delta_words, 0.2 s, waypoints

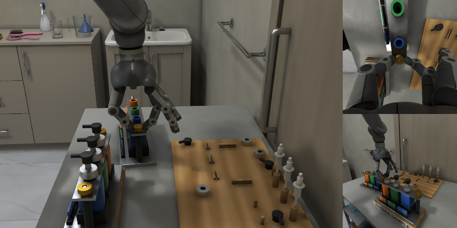R -89 411 832, 4 100 0, 100 -4 8, 18, tips 0 -22 175, 30 106 172, 0 19 177, -30 95 176. Camera 537, 0 42 91, 100 0 0

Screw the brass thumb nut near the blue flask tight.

R up 1 near 1 cw 7 close 15t500529486i500500500m500458476r500500500
